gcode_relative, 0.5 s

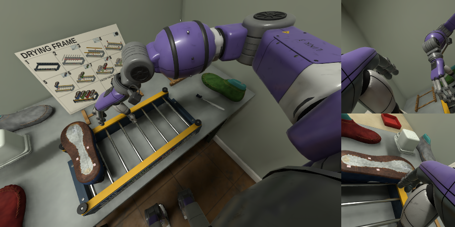R 392 57 174, -13 5 -99, 35 94 0, 94, tips 15 -8 124, 21 101 125, 4 102 125, -13 102 121. L 402 342 332, 25 -66 -71, -25 66 -71, 93, tips 15 7 125, 21 -100 125, 3 -101 126, -13 -101 122. Base. Head -23 57. Camera 133 -27 541, 50 -21 -84, -39 -92 0

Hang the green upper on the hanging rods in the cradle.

T1 G91 G1 X13.3 Y-83.3 Z-7.7 A-1.8 B-0.1 C-20.1 S94.6
T2 G91 G1 X0.0 Y0.0 Z0.0 A0.0 B0.0 C0.0 S92.9
